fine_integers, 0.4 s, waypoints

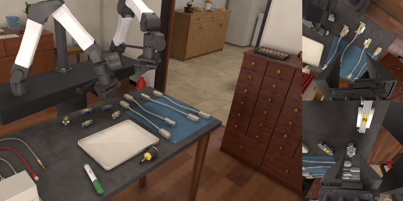R 302 -30 43, 8 34 -94, -97 23 0, 44. L 382 120 166, 2 -1 -100, -42 91 -1, 75. Camera 1087 -762 617, -51 73 -46, 79 60 8
30153,-2972,4308,-17685,22308,3207,4400,38238,12021,16650,-6662,30512,-169,7500

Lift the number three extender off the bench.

30742,-2200,1148,-17816,22269,3099,4400,38229,12019,16645,-6657,30531,-150,7500
